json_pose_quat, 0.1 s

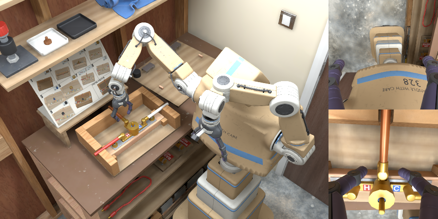R 252 -515 124, -1 -3 -100, -100 5 1, 51, tips 0 -35 146, 0 33 147. L 279 44 396, 0 0 -100, 0 -100 0, 126, tips 0 75 146, 0 -74 147. Base. Camera 914 496 1446, -46 -49 -74, -70 72 -4
{"right": {"position": [0.252, -0.515, 0.124], "rotation": [0.015, 0.689, -0.725, 0.006], "gripper": 0.051, "thumb": [0.000, -0.035, 0.146], "index": [0.000, 0.033, 0.147]}, "left": {"position": [0.279, 0.044, 0.396], "rotation": [0.001, -1.000, 0.000, 0.001], "gripper": 0.126, "thumb": [0.000, 0.075, 0.146], "index": [0.000, -0.074, 0.147]}, "base": [0.000, 0.000, 0.000]}

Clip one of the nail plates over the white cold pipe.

{"right": {"position": [0.252, -0.516, 0.133], "rotation": [0.003, 0.689, -0.725, 0.001], "gripper": 0.057, "thumb": [0.000, -0.038, 0.146], "index": [0.000, 0.037, 0.146]}, "left": {"rotation": [0.001, -1.000, 0.000, 0.000]}}
